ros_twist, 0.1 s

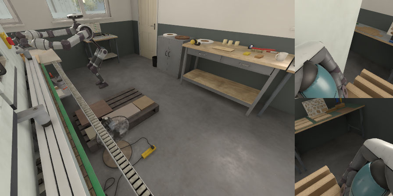R 1128 -99 1024, 48 46 -75, 68 -74 -2, 0, tips 30 54 100, 26 60 154, 9 55 93. L 1105 365 1023, 61 -35 -71, -59 -80 -11, 0, tips 30 -55 100, 24 -68 156, 9 -55 93. Base. Camera 735 2661 1518, -49 -62 -61, -78 63 -2

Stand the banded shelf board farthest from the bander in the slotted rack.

right_twist: {linear: {x: 0.019, y: -0.033, z: -0.021}, angular: {x: 0.00, y: 0.00, z: 0.00}}
right_gripper: {position: 0.000}
right_thumb: {thumb_x: 0.000, thumb_y: 0.000, thumb_z: 0.000}
right_index: {index_x: 0.000, index_y: 0.000, index_z: 0.000}
right_middle: {middle_x: 0.000, middle_y: 0.000, middle_z: 0.000}
left_twist: {linear: {x: 0.017, y: 0.023, z: -0.028}, angular: {x: 0.00, y: 0.00, z: 0.00}}
left_gripper: {position: 0.000}
left_thumb: {thumb_x: 0.000, thumb_y: 0.000, thumb_z: 0.000}
left_index: {index_x: 0.000, index_y: 0.000, index_z: 0.000}
left_middle: {middle_x: 0.000, middle_y: 0.000, middle_z: 0.000}
cmd_vel: {linear: {x: 0.000, y: 0.000}, angular: {z: 0.00}}
